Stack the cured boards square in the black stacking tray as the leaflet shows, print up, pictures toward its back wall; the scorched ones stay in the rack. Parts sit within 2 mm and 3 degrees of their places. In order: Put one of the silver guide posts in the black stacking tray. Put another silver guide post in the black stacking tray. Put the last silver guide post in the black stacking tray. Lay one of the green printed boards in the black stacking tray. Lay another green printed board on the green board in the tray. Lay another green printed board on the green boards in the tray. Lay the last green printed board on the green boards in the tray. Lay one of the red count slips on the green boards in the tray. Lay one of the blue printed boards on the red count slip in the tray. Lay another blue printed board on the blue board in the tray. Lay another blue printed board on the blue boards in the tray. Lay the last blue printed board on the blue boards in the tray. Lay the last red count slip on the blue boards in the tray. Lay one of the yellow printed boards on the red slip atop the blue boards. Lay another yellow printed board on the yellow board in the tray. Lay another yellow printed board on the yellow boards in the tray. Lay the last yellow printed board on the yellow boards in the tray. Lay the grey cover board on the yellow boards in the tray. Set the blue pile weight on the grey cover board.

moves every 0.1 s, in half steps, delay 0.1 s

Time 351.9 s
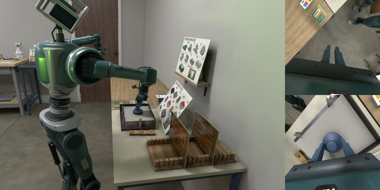C520 R500635554475597509533500594055e515554480 L415568614500600501431500427015e343530606

R498496499
R500476500
R502450501
R502412501
R500384500
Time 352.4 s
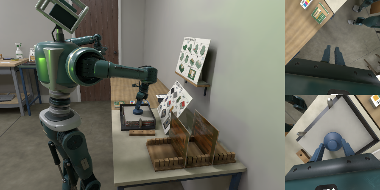C520 R500630554475597509533500594055e516552478 L415568614500600501431500427015e343530606

R502372501
R500384500
R500412500
R500444500
R500476500
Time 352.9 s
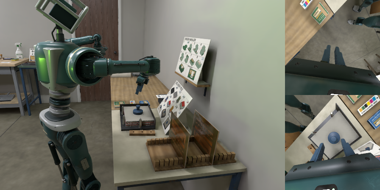C520 R500601554476597509533500594055e518538475 L415568614500600501431500427015e343530606

hold
R500500500
hold
hold
hold
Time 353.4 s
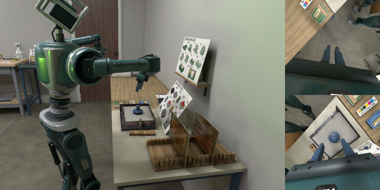C520 R500598554475597508533500594055e518537475 L415568614500600501431500427015e343530606

hold
hold
hold
hold
